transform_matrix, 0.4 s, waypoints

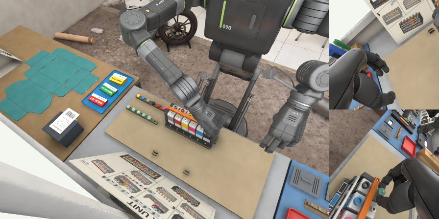R 439 78 122, 0 0 -100, 0 100 0, 4, tips 13 32 124, 19 58 125, 7 45 63, -10 43 56, -22 42 51. L 421 257 203, 0 0 -100, -100 1 0, 40, tips 15 -19 124, 24 -74 125, 6 -74 125, -10 -41 66, -22 -39 59. Base. Camera 787 156 772, -44 -35 -83, -53 84 -8
right matrix: -1.000 0.001 0.004 0.439 0.001 1.000 0.002 0.078 -0.004 0.002 -1.000 0.122; gripper: 0.004; thumb: 0.013 0.032 0.124; index: 0.019 0.058 0.125; middle: 0.007 0.045 0.063; ring: -0.010 0.043 0.056; little: -0.022 0.042 0.051
left matrix: -0.008 -1.000 -0.004 0.421 -1.000 0.008 0.000 0.257 0.001 0.004 -1.000 0.203; gripper: 0.040; thumb: 0.015 -0.019 0.124; index: 0.024 -0.074 0.125; middle: 0.006 -0.074 0.125; ring: -0.010 -0.041 0.066; little: -0.022 -0.039 0.059
base: 0.000 0.000 0.000

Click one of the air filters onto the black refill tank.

right matrix: -1.000 0.009 0.000 0.438 0.009 1.000 -0.002 0.075 0.000 -0.002 -1.000 0.140; gripper: 0.009; thumb: 0.014 0.029 0.124; index: 0.020 0.061 0.126
left matrix: -0.008 -1.000 -0.004 0.422 -1.000 0.008 0.002 0.257 -0.002 0.004 -1.000 0.203; ring: -0.010 -0.041 0.065; little: -0.021 -0.040 0.060
